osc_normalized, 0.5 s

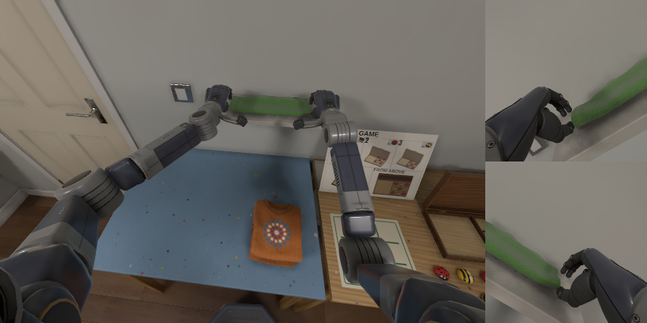R 750 -229 1190, 67 -2 -74, 74 -2 67, 26, tips 15 27 124, 23 67 125, 6 67 126, -10 40 66, -22 39 60. L 773 85 1189, 67 -8 -74, -73 9 -67, 18, tips 15 -34 124, 24 -67 126, 7 -66 125, -10 -41 64, -21 -39 58. Base. Camera 113 3 1640, 64 2 -77, 4 -100 0

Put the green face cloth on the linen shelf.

[-0.117, -0.158, 0.125, 0.010, 0.138, 0.011, 0.47, 0.000, 0.000, 0.000, 0.000, 0.000, 0.000, 0.000, 0.000, 0.000, 0.000, 0.000, 0.000, 0.000, 0.000, 0.000, -0.091, 0.177, 0.128, 0.027, 0.137, -0.012, 0.48, -0.001, 0.044, 0.006, 0.000, 0.000, 0.000, 0.000, -0.007, 0.000, 0.000, 0.000, 0.012, -0.002, 0.001, 0.008, 0.000, 0.000, 0.000]
